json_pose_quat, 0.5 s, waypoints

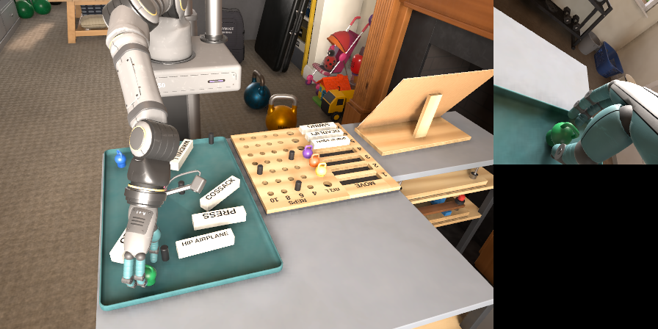R 693 -125 40, 0 0 -100, 87 -49 0, 36, tips 13 15 104, 18 63 105, 4 63 105. Base. Camera 1096 -95 548, -76 26 -60, 29 96 5
{"arm": {"position": [0.693, -0.125, 0.040], "rotation": [0.002, 0.863, 0.506, 0.001], "gripper": 0.036, "thumb": [0.013, 0.015, 0.104], "index": [0.018, 0.063, 0.105], "middle": [0.004, 0.063, 0.105]}, "base": [0.000, 0.000, 0.000]}

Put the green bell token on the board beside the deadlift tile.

{"arm": {"position": [0.692, -0.125, 0.031], "rotation": [0.003, 0.863, 0.506, 0.002], "gripper": 0.018, "thumb": [0.013, 0.024, 0.104], "index": [0.018, 0.054, 0.105], "middle": [0.004, 0.053, 0.105]}}
